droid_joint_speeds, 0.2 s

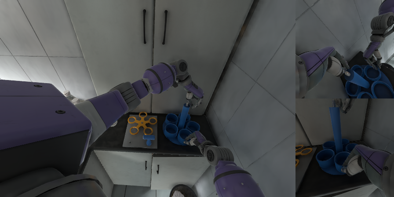R joints 36 5 -49 67 33 -36 38, 471 121 843, -11 55 -83, 98 19 0, 0, tips 14 41 124, 16 52 125, 6 45 63, -10 43 56. L joints 64 28 -41 57 79 -76 -56, 568 172 1008, 1 -1 -100, -39 92 -1, 0, tips 12 -49 121, 23 -49 124, 7 -56 127, -10 -40 64. Torso joints 541. Base. Head 40 40. Camera 66 55 1445, 59 49 -64, 64 -77 0

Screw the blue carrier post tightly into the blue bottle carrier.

[0.00, 0.00, 0.00, 0.01, -0.01, 0.00, 0.00, 1.00, 0.000, 0.000, 0.000, 0.000, 0.000, 0.000, 0.000, 0.000, 0.000, 0.000, 0.000, 0.000, 0.00, 0.01, 0.00, 0.01, 0.00, 0.00, 0.00, 1.00, 0.001, 0.013, 0.003, 0.000, -0.012, 0.002, 0.002, -0.026, 0.005, 0.000, 0.000, 0.000, 0.000, 0.000, 0.000, 0.00, 0.00, 0.00]
